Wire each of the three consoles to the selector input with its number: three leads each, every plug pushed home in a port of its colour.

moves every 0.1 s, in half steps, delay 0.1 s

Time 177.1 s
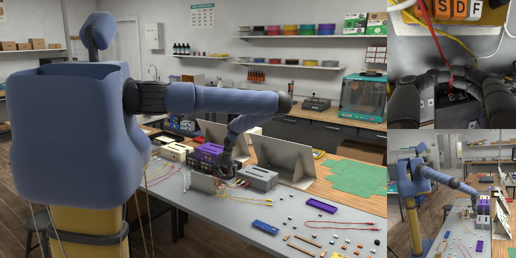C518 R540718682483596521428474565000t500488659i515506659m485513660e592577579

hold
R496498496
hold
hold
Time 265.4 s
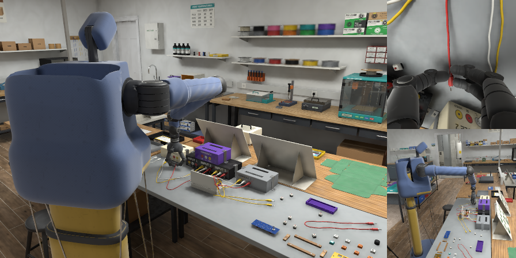C518 R465719729500600500404500527003t500484659i515507660m485514660e529571666

hold
hold
hold
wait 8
R490474505500504502500
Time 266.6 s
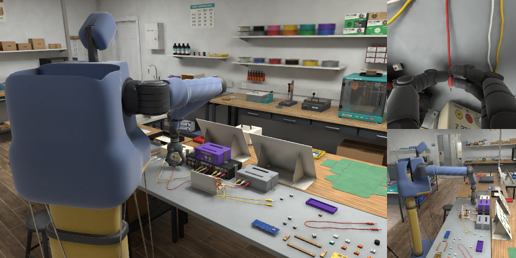C518 R465719729500600500404500527003t500484659i515506660m485514660e529571666

R481454514501510506500
R461450536505530514500e508494495
R442462560510552523500
R435488575515562527500
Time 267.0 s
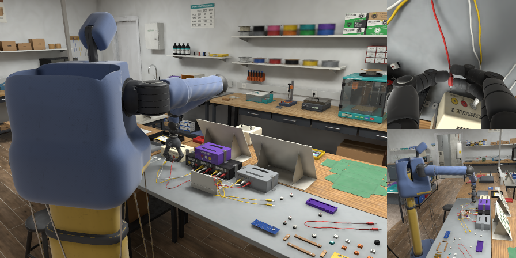C518 R457710737491599505413489548003t500484658i515506660m485514660e531570665

R443516576517558524500
R468534562514540517500
R490536539509518507500e488542501
R500524516504506502500t500503499i500498499m500497499e492520501
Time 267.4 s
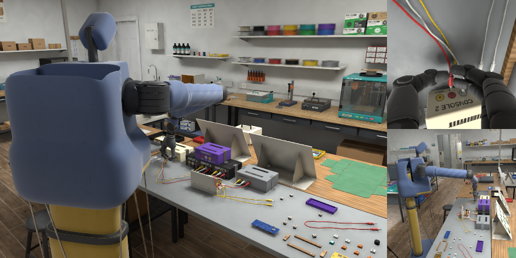C518 R449716751482597517433475570003t500484658i515506660m485514660e529582664

hold
hold
R498496498502500500500t500502499
hold
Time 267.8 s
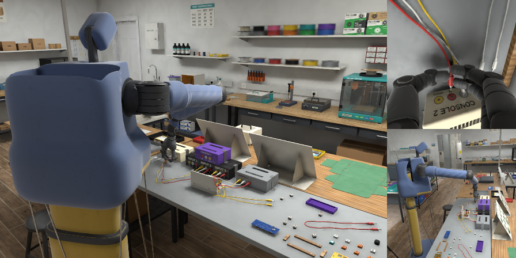C518 R449717752482597518434474570003t500485659i515507660m485514660e529583664

hold
hold
hold
hold
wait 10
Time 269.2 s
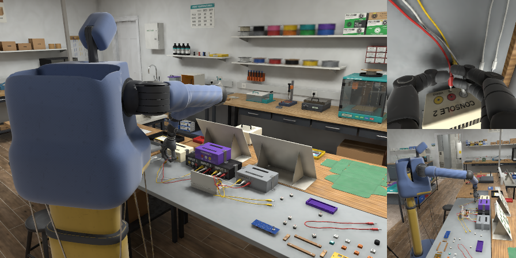C518 R449718752482597519433474570003t500484659i515507660m485514660e529583664

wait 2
R505498506502498500500
R509498511504496498500
R509498511
R507496509
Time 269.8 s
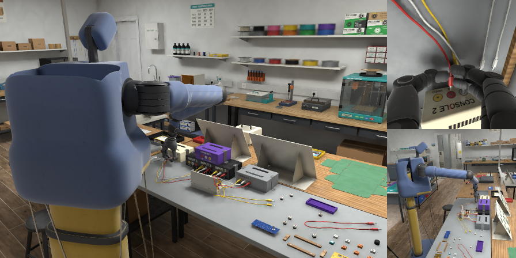C518 R451718754483597520432474568003t500484659i515506660m485514660e529583664

R507496507
R505496506
R502498504
R502498504
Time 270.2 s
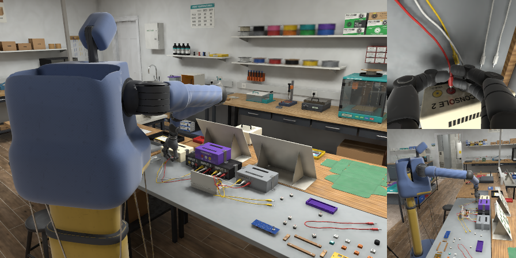C518 R452718755483597520432474568003t500484659i515507660m485514660e529583664

hold
hold
hold
R500496500t500504498i500497498m500497498
hold
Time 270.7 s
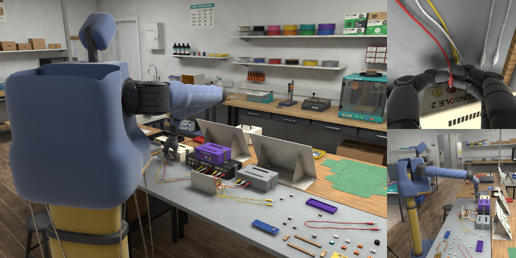C518 R453718756483597520432474568003t500484659i515507660m485514660e529583664

R500496502
R502496504
R505496506
R507496509m500497499
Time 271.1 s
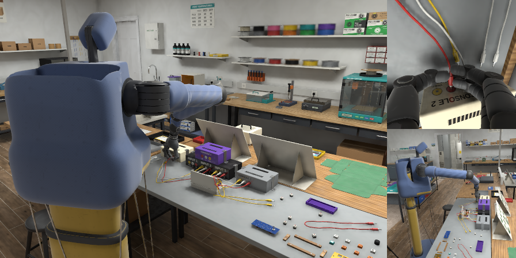C518 R453717756483597520432474569003t500485658i515506660m485513660e529583664

R509498511
R509498511
hold
Rm500497499
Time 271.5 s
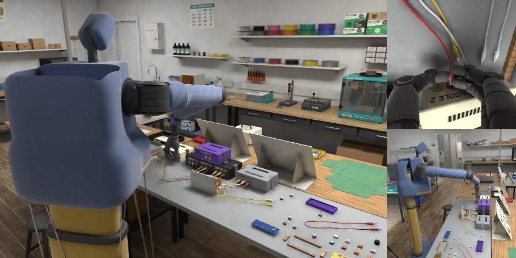C518 R455717758483597520432474568003t500485659i515508661m485513660e529583665

R500498500t500504498
R498498498
R496498496t500505497i500495497m500496498
R495498494
hold
